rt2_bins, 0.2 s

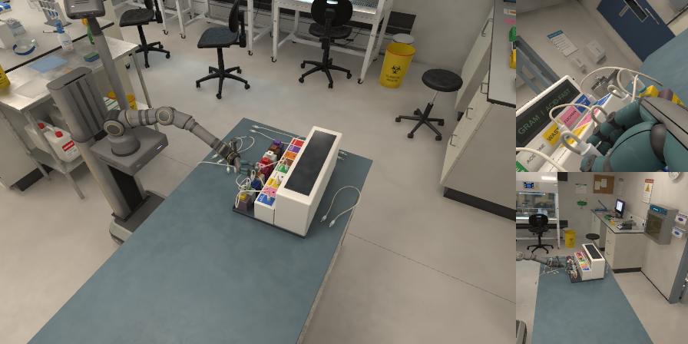R 782 113 978, 96 27 1, 27 -96 0, 8, tips 13 28 105, 20 49 106, 6 49 105. Base. Camera 1270 -728 1977, -34 60 -72, 87 49 -1

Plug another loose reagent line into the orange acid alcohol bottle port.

0 128 128 126 128 128 128 255 128 128 128 128 128 128 128 128 128 128 128 128
